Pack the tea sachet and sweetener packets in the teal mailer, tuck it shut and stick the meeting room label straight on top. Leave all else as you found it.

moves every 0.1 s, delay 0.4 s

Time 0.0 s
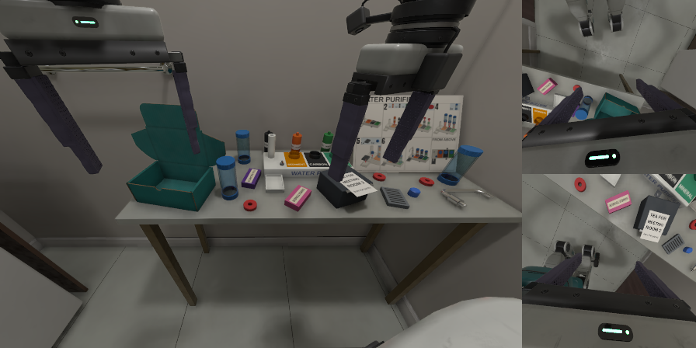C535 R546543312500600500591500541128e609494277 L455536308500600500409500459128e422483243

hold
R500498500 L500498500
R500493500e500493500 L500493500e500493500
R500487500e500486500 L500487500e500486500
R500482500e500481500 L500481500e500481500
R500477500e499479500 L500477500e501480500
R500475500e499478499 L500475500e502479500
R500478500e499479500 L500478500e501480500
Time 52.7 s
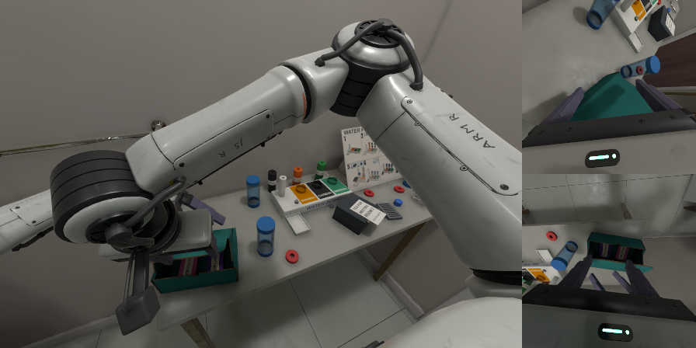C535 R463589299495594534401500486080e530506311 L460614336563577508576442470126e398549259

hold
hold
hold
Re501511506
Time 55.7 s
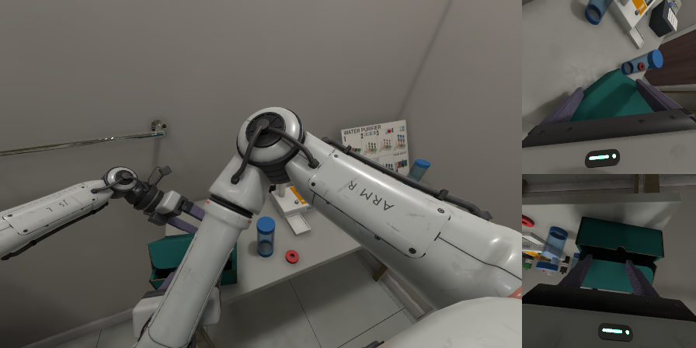C535 R461614306489562578401500487080e504530303 L460615334562578509575444466126e396550257

R500505500 L502511496503505501500
R500503500 L502512496502505501500
R500502500 L502512496502504501500
R501500500 L501511496502503501500
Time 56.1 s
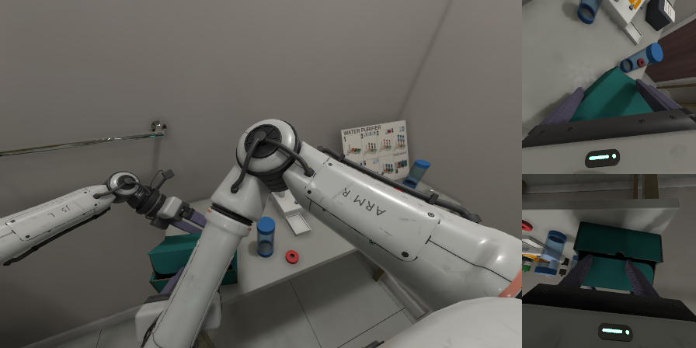C535 R461617306489561578401500486080e503533303 L461618333563577509573446457126e396552256

R501499499 L501509497501503501500
R500498498 L501508497
hold
hold
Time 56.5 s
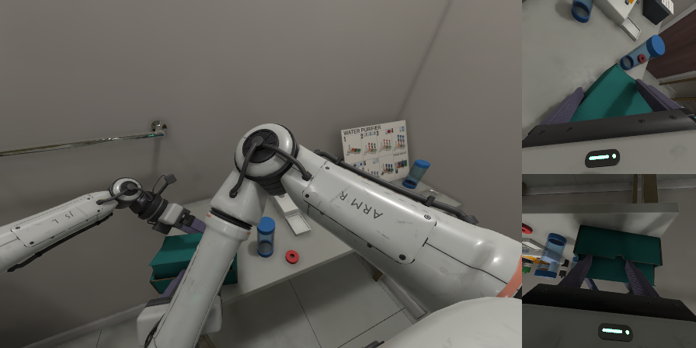C535 R461619305489562578401500487080e502533303 L462621332563577509570449451126e396554255

R502497497 L500506498500501503500
R504493492 L499508497500502506500
R503492490 L499509497499502509500
R502492492 L498510497499501511500
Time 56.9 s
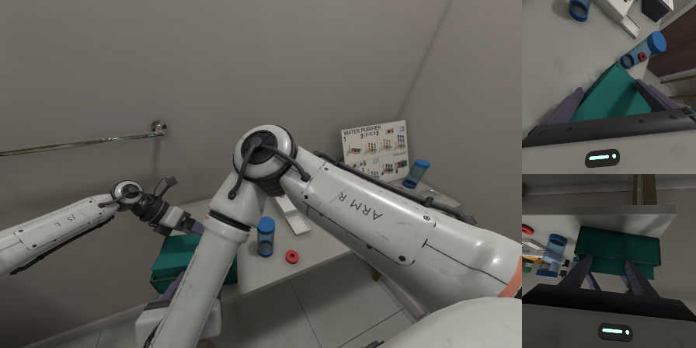C535 R461618304489562578401500487080e502533302 L462622331563577509570449450126e396555256

R501494494 L498511498499501512500
R501495495 L498511499498500512500
R501496497 L498509499498500510500
R500498498 L498507500499500507500
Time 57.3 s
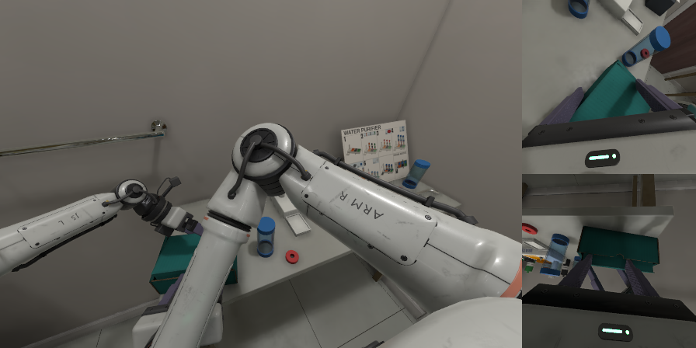C535 R462615301489561578401500486080e502532301 L462624331557582508573455448126e397552257

hold
L499508500500500503500
hold
hold
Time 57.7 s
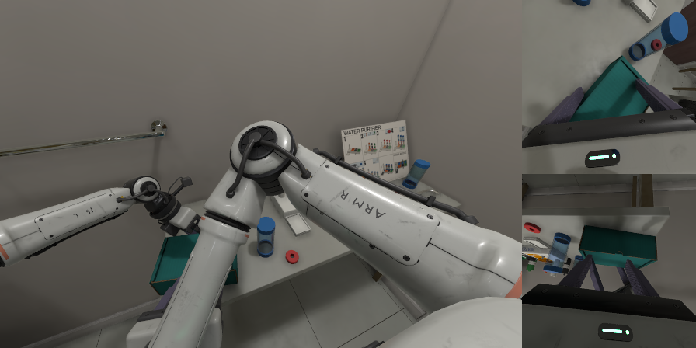C535 R462613299489561578401500486080e501532301 L461626331545589506578464449126e401549260

hold
L499500502
L498492503
L498478504
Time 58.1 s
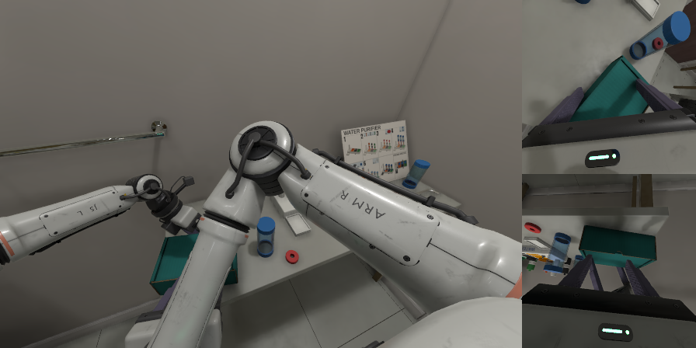C535 R462613298489561578401500486080e501532301 L461626331544589505578464449126e401549261

L498468503501499502460
L494469501500497502460
R500500501500500500481 L489475500499495503460
R501498508501499498500 L479484498497492506460
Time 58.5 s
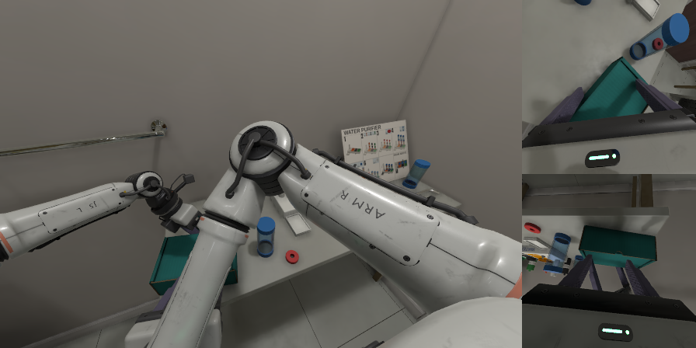C536 R462613298489562578401500486080e501532301 L461622331543590505579466449126e401546261

R502495518501497497500 L471493496496488508460e494480494
R502491532502493495500 L467498495495486508460
R504487544503491493500 L466499495495486509460
R506486549503490492500e533470517 L465499495495485509480
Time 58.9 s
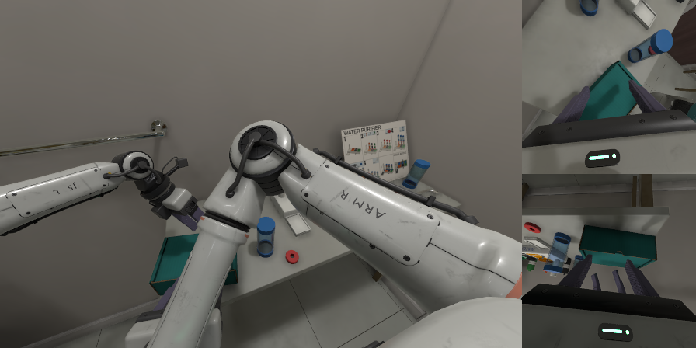C535 R463613300489561578401501486065e502531301 L455611331537593507584470456086e399538259

R508486550503489491500 L466499494495485509500
R511485550503489491500 L466498494495486509500
R515486549503488491500 L465498494495486509500
R518487548503488491500 L466498495496486509500
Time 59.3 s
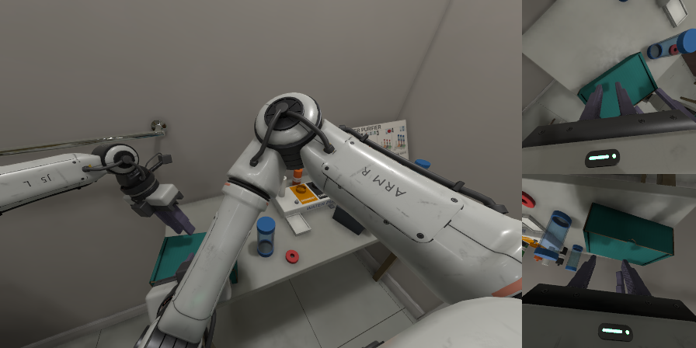C535 R464608317485560579404511474061e513521308 L440610329523597507595479478030e396531256

R521487546504488491500e547484509 L468498494496486509500
R525487544504488490500e558497513 L473498495496489508500
R529489542504488490500e568509514 L482499497497493505500
R533491540504487490500e572515509 L492500498498496503500
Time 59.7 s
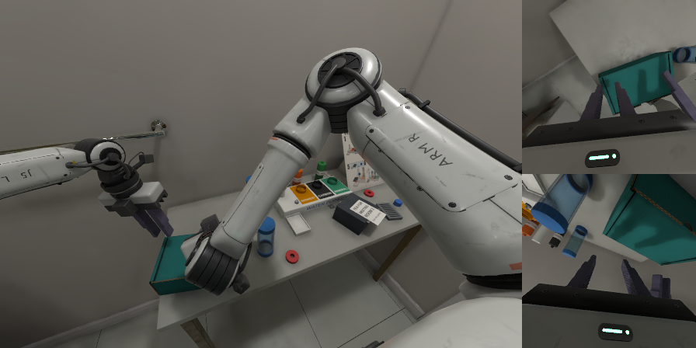C535 R471601339479559578413526458061e532511314 L425609327509600504600491500030e395527255

R535492537504487490500e573518502
R539493534504487490500e572521494 L500500500
R542494532504487489500e570524487
R545496528504487489500e566526480
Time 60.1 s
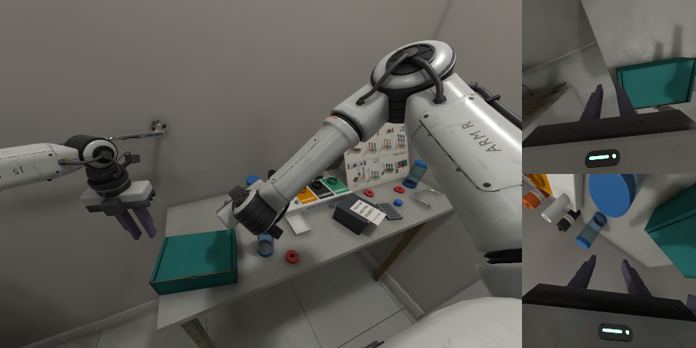C536 R484596357473558577428541444061e561512318 L417608325500600500599500513030e396525254

R547497524504487490500e562526473
R549499519504487490500e557527468
R550500516504487490500e550528465
R551502511504488490500e544527462
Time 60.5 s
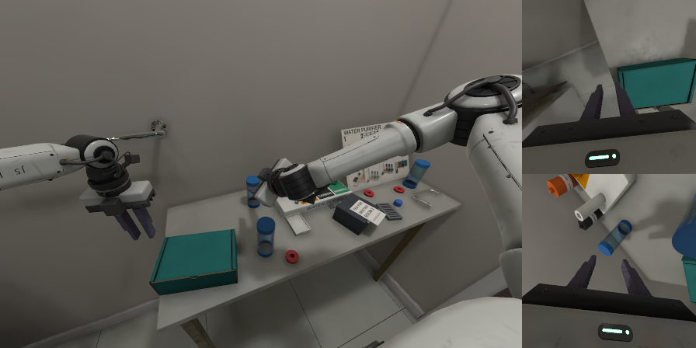C535 R502594371467559574447554434061e591522312 L417608325500600500599500513030e396525255

R552504508504488490500e538526461
R553505504504488490500
R554505500504488491500
R553506496504489491500
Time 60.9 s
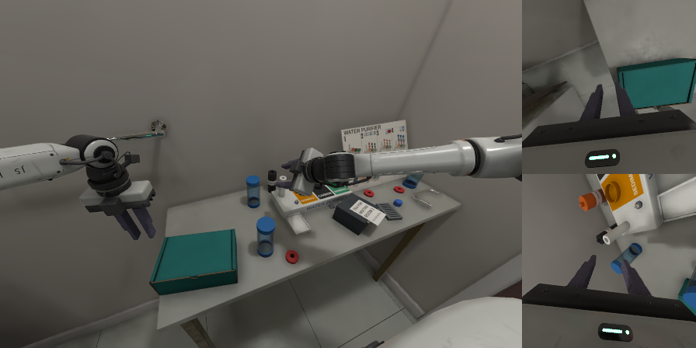C535 R524594378462560570469564429061e614534297 L417608325500600500599500513030e396525255

R552507493504489491500
R551508489503489491500
R550509486503489491500
R549510483503490491500e508516464
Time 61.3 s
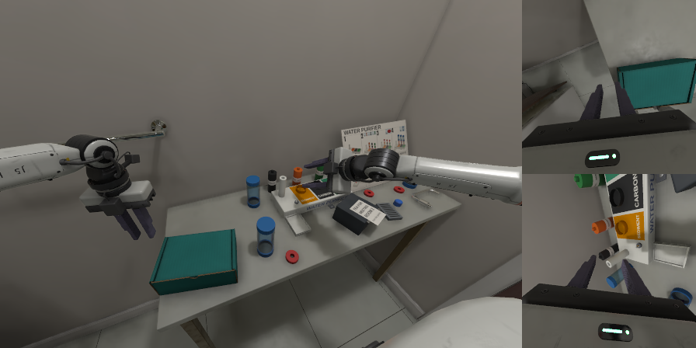C535 R547596378458561567491570430061e626543278 L417608325500600500599500513030e396525255

R549509481503490491500e505517466
R548509479503490492500e503516466
R547510476503490492500e501514468
R545510472503491492500e499514468
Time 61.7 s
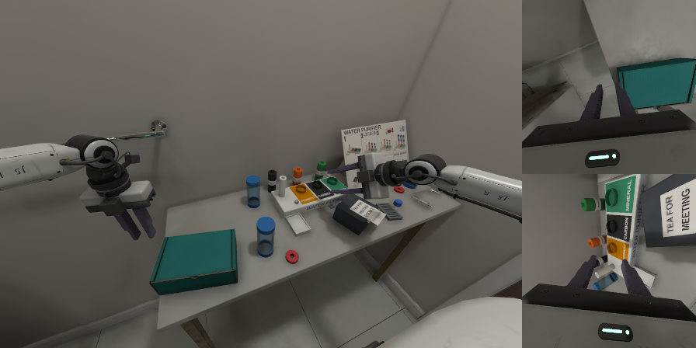C535 R570600371456564563511573433061e631550261 L417608325500600500599500513030e396525255

R543510470502491493500e497515469
R542510470502491493500
R539509472502492493500
R530507478501494495500
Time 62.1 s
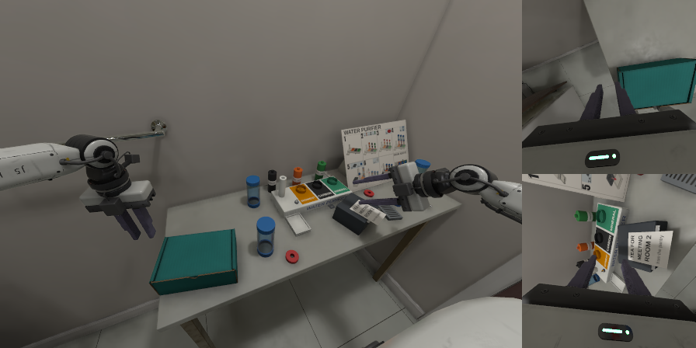C535 R591604360455566560528574439061e631557246 L417608325500600500599500513030e396525255

R519504486501496497500
R509502494
R503501499
hold
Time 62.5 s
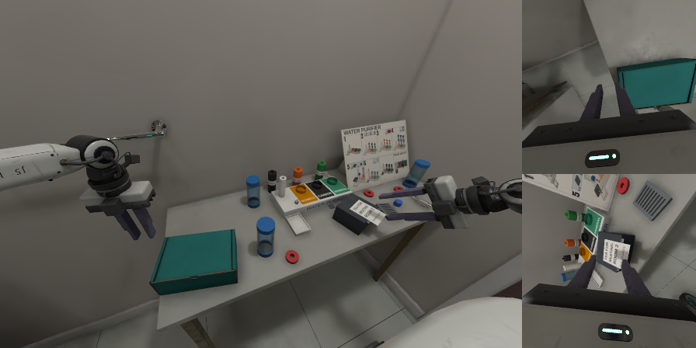C535 R607608348454569556542573445061e630561236 L417608325500600500599500513030e396525255

hold
hold
hold
hold
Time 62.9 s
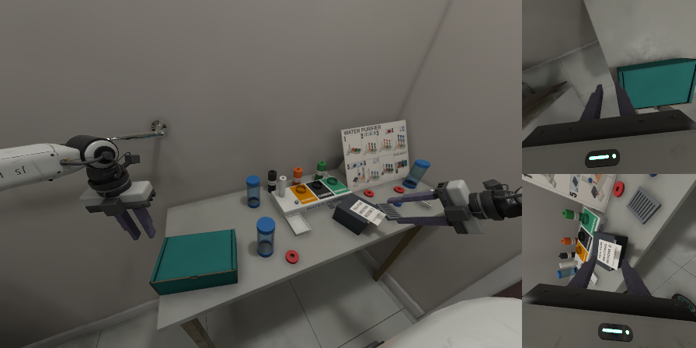C535 R609608347454569556543572446061e629561234 L417609325500600500599500513030e396525255

L501500499
hold
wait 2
R498506502
R495512504
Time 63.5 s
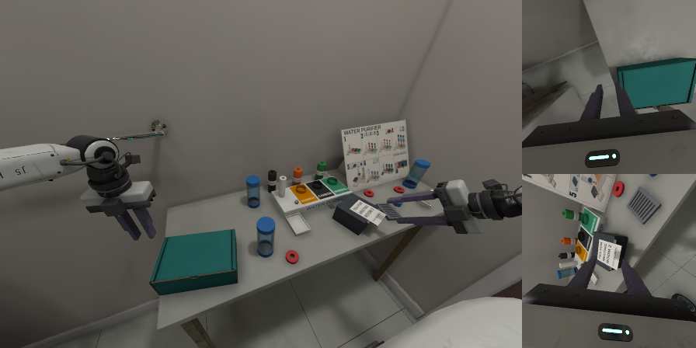C535 R609608347454569556543572446061e629561235 L417609325500600500599500513030e396525255

R493517506e499506505
R491520507500500499500e499507507
R491517508
R491511509
R492507509
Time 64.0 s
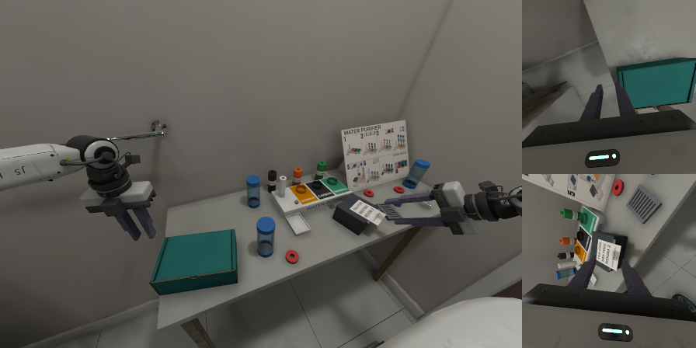C535 R608612348454569556543572446061e629562236 L417608325500600500599500513030e396525255

R494504508
R497502504
hold
R500500500
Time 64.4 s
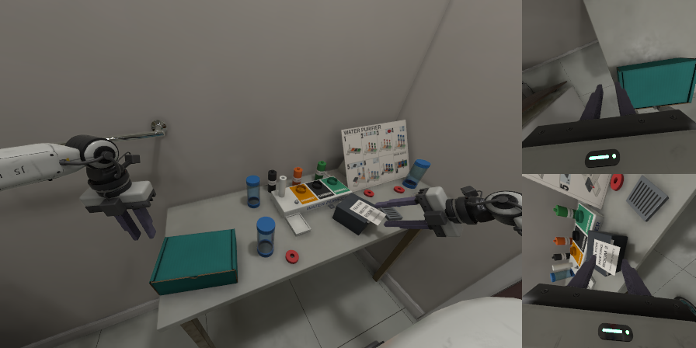C535 R604618352455569556544572446061e629563240 L417608325500600500599500513030e396525255

R500500500500500500460
R500500500500500500460
R500500500500500500460
R500500500500500500460
R497497503501500501464
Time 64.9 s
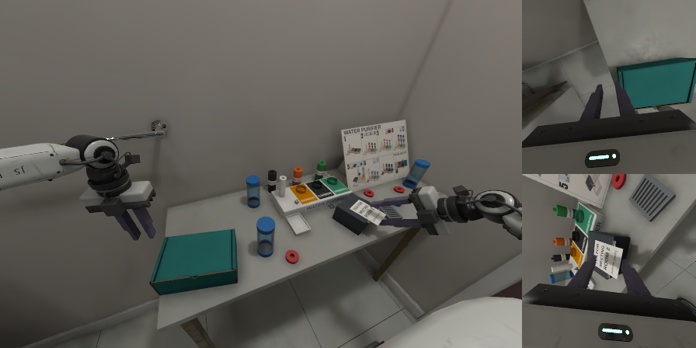C535 R603619353455569556544572446061e630563241 L417608325500600500599500513030e396525255

hold
hold
L500499500
hold
